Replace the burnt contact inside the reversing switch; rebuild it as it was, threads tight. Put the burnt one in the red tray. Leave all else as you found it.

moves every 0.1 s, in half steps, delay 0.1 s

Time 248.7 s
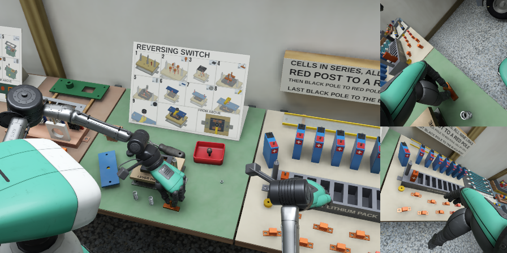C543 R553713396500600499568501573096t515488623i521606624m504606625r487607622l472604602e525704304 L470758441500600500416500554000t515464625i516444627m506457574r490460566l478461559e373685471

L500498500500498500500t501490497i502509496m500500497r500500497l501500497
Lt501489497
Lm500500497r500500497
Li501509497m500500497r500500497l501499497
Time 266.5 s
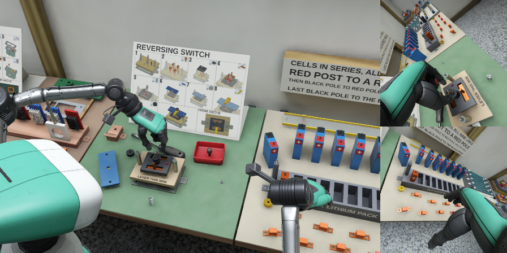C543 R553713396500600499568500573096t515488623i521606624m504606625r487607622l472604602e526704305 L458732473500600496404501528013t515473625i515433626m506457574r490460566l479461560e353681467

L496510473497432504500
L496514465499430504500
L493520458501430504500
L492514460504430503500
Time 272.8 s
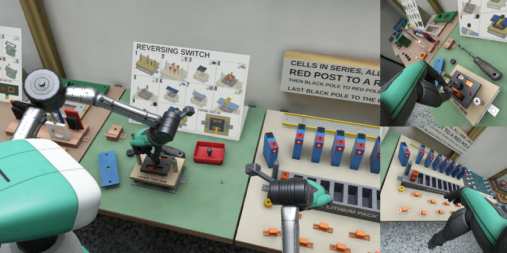C543 R553713396500600499568501573096t515488623i521606624m504606625r487607622l472604602e525704304 L456734467499600499575501434002t515466625i516442626m507455565r490459557l478459552e396664461

L500510500
L500512500
L498512500
L498512500
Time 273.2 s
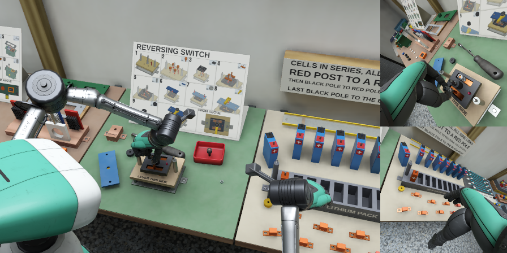C543 R553713396500600499568501573096t515488623i521606624m504606625r487607622l472604602e525704304 L456737467498600499575501434002t515466625i516442626m507455565r490459557l478459552e396665461

L500510500
L500510500
L500512500
L500512500
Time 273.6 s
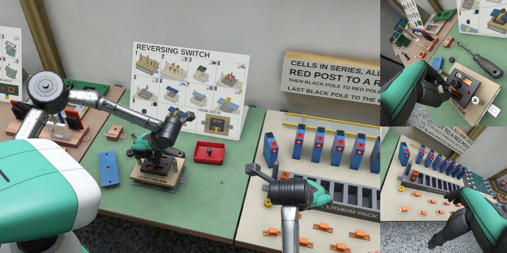C543 R553713396500600499568501573096t515488623i521606624m504606625r487607622l472604602e525704304 L456739467498600499575501434002t515466625i516442626m507455565r490459557l478459552e397666461

L500510500
L500510500
L498512498
L498512498
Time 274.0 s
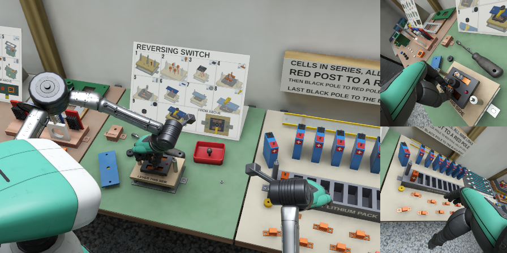C543 R553713396500600499568501573096t515488623i521606624m504606625r487607622l472604602e525704304 L456741467498600499575501434002t515466625i516442626m507455565r490459557l478459552e397667462

L500510500
L500506500
hold
hold
hold
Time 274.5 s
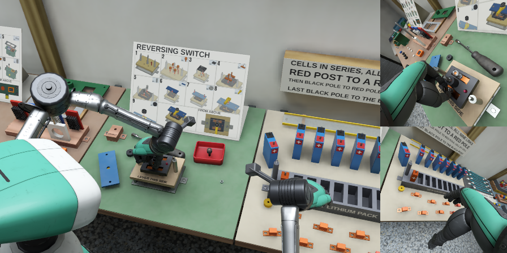C543 R553713396500600499568500573096t515488623i521606624m504606625r487607622l472604602e525704304 L456743467498600499575501434002t515466625i516442626m507455565r490459557l478459552e398668462

Lt501496499i501504499
L500500500t501500500i500501500
Lt500501500i500499500
Lt500502500i500498500
Lt500502500i500498500
Lt500503500i500497500
L500498500t500504500i499495500m500501503r500500502l500501502
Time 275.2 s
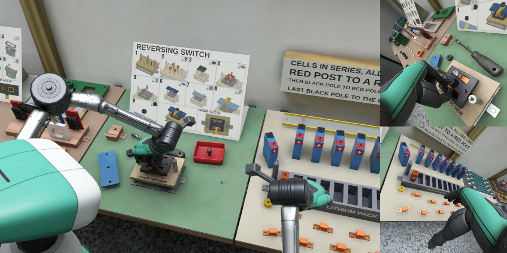C543 R553713396500600499568501573096t515488623i521606624m504606625r487607622l472604602e525704304 L456744467498600499575501434006t515468625i516440626m507455565r490459557l478459552e398668462

Lm500501505r500500504l500500503
Lt500501500m500500504r500501503l500501503
Lm500499504r500500502
Lm500499503r500500502l501502503
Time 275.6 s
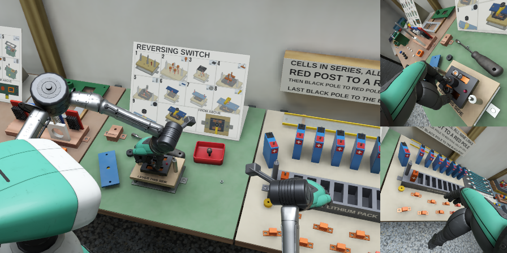C543 R553713396500600499568500573096t515488623i521606624m504606625r487607622l472604602e525704304 L456743467498600499575501434011t515472625i515435626m507456569r490459561l478459555e398668462

Lr500500502l501502503
Lm500500502r500500502l501501503
Lr500500502
L500488500r500500502
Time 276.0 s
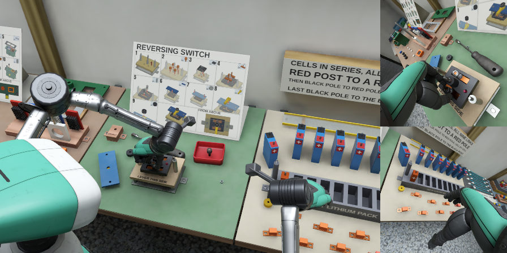C543 R553713396500600499568501573096t515488623i521606624m504606625r487607622l472604602e525704304 L456743467498600499575501434011t515471625i515435626m507456572r490459563l479462558e398668462

L500468500m499501501r500500502l500499501e495480493
L498456500
L498454500m500501501r500501501
L500466500m500500501
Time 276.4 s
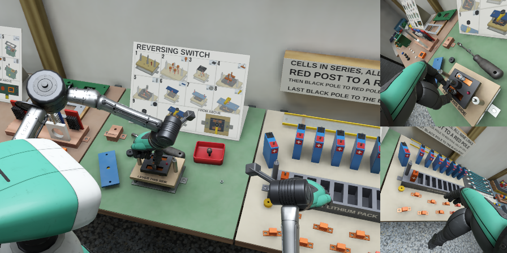C543 R553713396500600499568501573096t515488623i521606624m504606625r487607622l472604602e525704304 L456737467498600499575501434011t515471625i515435626m506456574r490459566l479461559e397665461

L500482500
hold
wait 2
Lt500504501i500494501m500500504
Lt500517502i501482502m499497520
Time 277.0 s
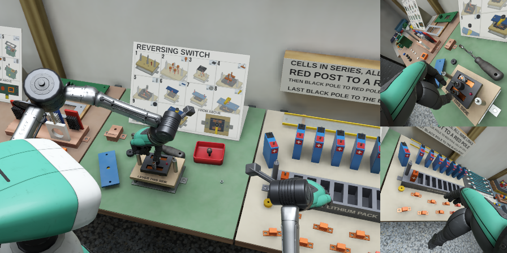C543 R553713396500600499568501573096t515488623i521606624m504606625r487607622l472604602e525704304 L456734467498600499575501434011t515471625i515435626m506456574r490460566l479461560e396664461

Lt500530501i504470501m498476542
Lt500534497i507468497m500445544
Lt500525496i506479496m501447527
Li505490497m502462507
